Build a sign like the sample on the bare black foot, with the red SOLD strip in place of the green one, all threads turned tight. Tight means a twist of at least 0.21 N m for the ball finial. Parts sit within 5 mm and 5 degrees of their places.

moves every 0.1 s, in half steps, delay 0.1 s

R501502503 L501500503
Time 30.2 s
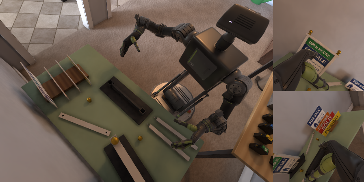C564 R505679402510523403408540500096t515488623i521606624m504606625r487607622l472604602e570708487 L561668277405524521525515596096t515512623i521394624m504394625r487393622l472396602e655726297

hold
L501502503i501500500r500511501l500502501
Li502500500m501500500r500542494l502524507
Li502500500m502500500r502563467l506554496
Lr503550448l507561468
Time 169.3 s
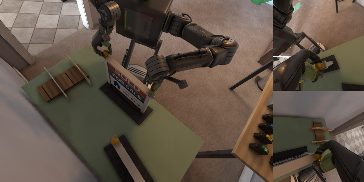C564 R475649371533594504406534489026t516526624i524566625m507568625r490543556l478542551e433569424 L532650319486594468463466414026t514475624i524433625m506433625r490457556l478458551e593602344

R502500497498388499500m500505500r500500504l501498505 L493498503499388502500r500500504l501502505
R503500499500388500500r500499504l500499504e443542506 L496498502499386502500r500501504l500501504
R504498501500388500500t500499500r500497504l501498504 L496498502500388500500t500501500r500502506l501502504
R506498502500386500500r500498504l501498503e452548500 L496498502500388500500r500502505l501502503
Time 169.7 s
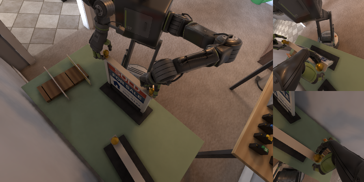C564 R475649371520594528445534424041t515519624i524574625m507575625r490542560l478540555e420577425 L532649319514594468538465414040t515481624i524425625m506425625r490458560l478460555e597601346

R506500502500386500500r500499505l501499503 L496498499499388502500r500501504l501501503
R506500502500388500500e466548487 L497498498499388502500e528480523
R505500503500388500500l500500501 L498500496499388502500r500500502l500500501
R504500505500388500500l500500501 L499500497499386502500l500500501e517470528
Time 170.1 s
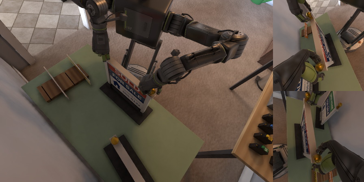C564 R475648371492594534520534408041t515519624i524575625m507575625r490540565l479539558e411588423 L532649320533594489589465471041t515481624i524425625m506425625r490459565l479461558e603598350

R503502507503388499500e487544472 L499500497502388501500
R503502507502388501500 L501500498500390500500
R503502507500390500500 L503502499500390500500
R502502508500392500500e506532466 L503502499499392502500e499486512
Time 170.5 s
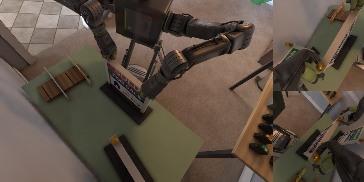C564 R475648371470594517581535453041t515519624i524575625m507575625r490540566l479539559e408598417 L532648319530594518581465547041t515481624i524425625m506425625r490460566l479461559e605592355

R499502509500392500500 L503500499499392502500e503512492
R499502509500390500500 L506500499500390500500
R498502506502390501500e518522462 L506500499500388500500e484498492
R496502507502388501500 L503500502500388500500
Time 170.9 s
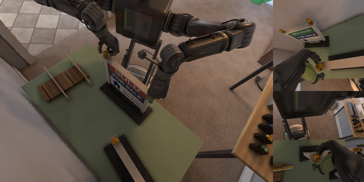C564 R475648371467594490590534527041t515519624i524575625m507575625r490540566l479539559e409605409 L533648319508594534522465591041t515481624i524425625m506425625r490460566l479461559e605591356

R494502506502388501500e522516467 L504502505500388500500
R494502506502388501500e523512469 L506500506500388500500e468486493
R494502506500388500500e522484486 L504500508499386502500e467490492
R493502503500388500500e521452504 L503502507500386500500e462482496
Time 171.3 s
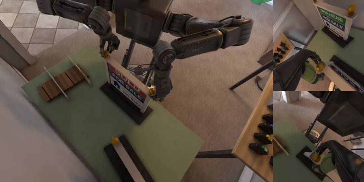C564 R475648371485594469540534585041t515519624i524575625m507575625r490540566l479539559e414609402 L533648319481594528447466577041t515481624i524425625m506425625r490460566l479461559e600589354

R493500503502388501500e522434514 L502500508500388500500
R494500501502400501500e519440518 L500500507500400500500
R496502499502422501500e512466511 L501502506500422500500
R497502501500450500500 L499502504500452500500
